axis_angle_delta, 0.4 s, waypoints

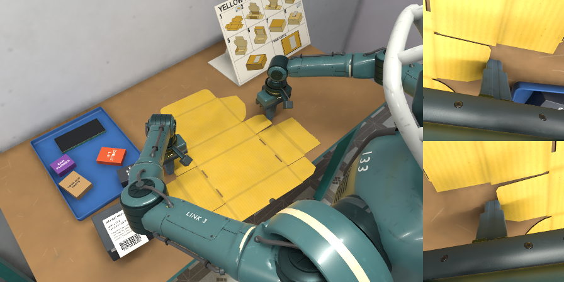R 561 -194 22, 1 -1 -100, 0 100 -1, 0. L 563 203 12, 1 0 -100, 0 100 0, 0. Base. Camera 3 415 879, 52 -34 -78, -55 -83 -1

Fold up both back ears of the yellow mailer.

right position: 0.0 3.1 3.7; rotation: 1.00 -0.06 0.06 5.7; gripper: 0.0
left position: 0.0 -0.4 -0.1; rotation: -0.96 0.00 -0.27 0.5; gripper: 0.0
base: 0.0 0.0 0.0
